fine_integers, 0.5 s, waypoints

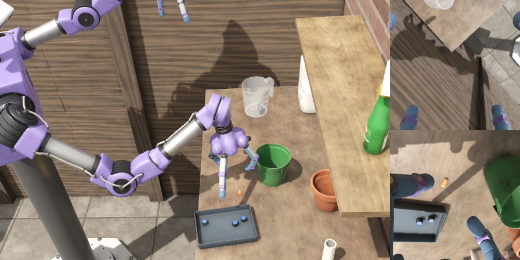R 688 -466 118, 16 -14 -98, 68 -71 21, 73, tips 0 -53 179, 140 0 162, 0 40 171, -146 0 157. L 756 39 521, 24 -10 -97, -44 -90 -2, 195, tips 0 110 179, 110 0 179, 0 -110 179, -110 0 179. Camera 214 -1439 1268, 24 71 -66, 91 -40 -9
68837,-46593,11831,27339,11025,1429,7291,0,-5300,17883,14044,-1,16240,10,3951,17121,-14572,19,15709,75562,3873,52100,29942,-7044,4026,19540,0,10978,17881,10985,-2,17878,-3,-10985,17878,-10986,1,17877

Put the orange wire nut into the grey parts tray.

68226,-49479,7622,28211,10918,656,3669,0,-2895,16292,14563,-1,15703,9,2545,16310,-14578,22,15701,75540,3862,52109,29951,-7047,4017,19540,0,10979,17881,10987,-2,17877,-3,-10987,17877,-10987,1,17877
